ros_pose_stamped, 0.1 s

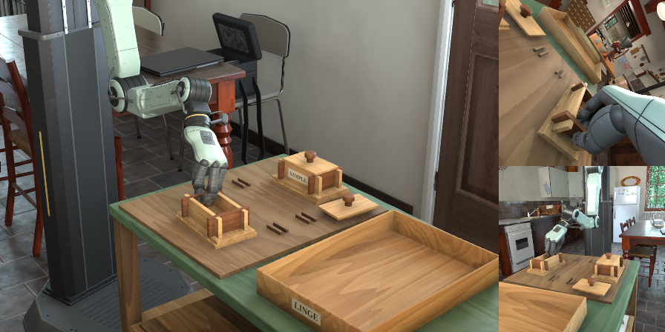R 575 -198 72, -8 -30 -95, 93 -36 3, 10, tips 19 39 148, 29 68 151, 9 69 150, -14 52 68. Base. Camera 1750 -1532 913, -56 73 -39, 79 61 0
pose: {position: {x: 0.5754, y: -0.1979, z: 0.0718}, orientation: {x: 0.816, y: 0.557, z: -0.117, w: 0.101}}
gripper: {position: 0.0104}
thumb: {thumb_x: 0.0188, thumb_y: 0.0393, thumb_z: 0.1485}
index: {index_x: 0.0291, index_y: 0.0683, index_z: 0.1511}
middle: {middle_x: 0.0088, middle_y: 0.0695, middle_z: 0.1504}
ring: {ring_x: -0.0136, ring_y: 0.0517, ring_z: 0.0676}
base: {forward: 0.0000, left: 0.0000, turn_left: 0.000}

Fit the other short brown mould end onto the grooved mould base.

pose: {position: {x: 0.5805, y: -0.1944, z: 0.0937}, orientation: {x: 0.812, y: 0.563, z: -0.112, w: 0.106}}
gripper: {position: 0.0293}
thumb: {thumb_x: 0.0198, thumb_y: 0.0303, thumb_z: 0.1485}
index: {index_x: 0.0301, index_y: 0.0813, index_z: 0.1511}
middle: {middle_x: 0.0088, middle_y: 0.0795, middle_z: 0.1495}
ring: {ring_x: -0.0136, ring_y: 0.0487, ring_z: 0.0756}
